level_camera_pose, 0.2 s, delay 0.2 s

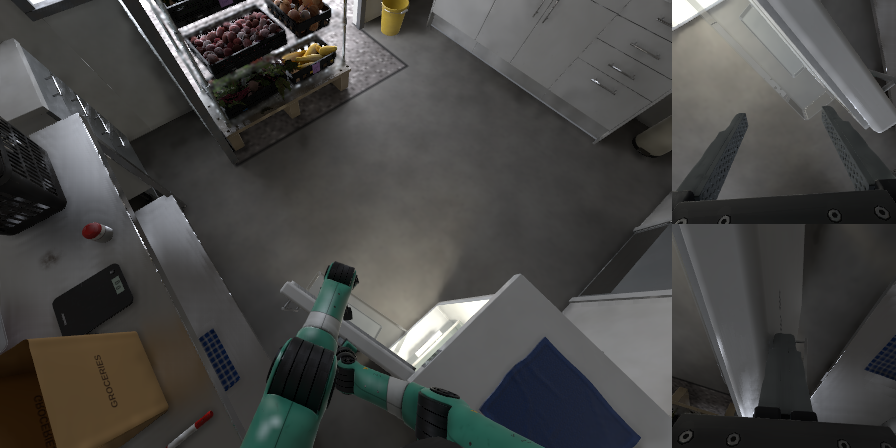R 14 924 -81, -6 97 22, -64 13 -75, 0. L 10 803 84, 0 100 0, -95 0 -31, 80. Base. Head -18 69. Camera 1751, 0 93 36, 100 0 0
R503731230494597522436513425000 L503701271500600500405500469080 B500500500 E500500

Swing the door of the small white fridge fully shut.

R520731249500595531422519440000 L503701272500600500405500469080
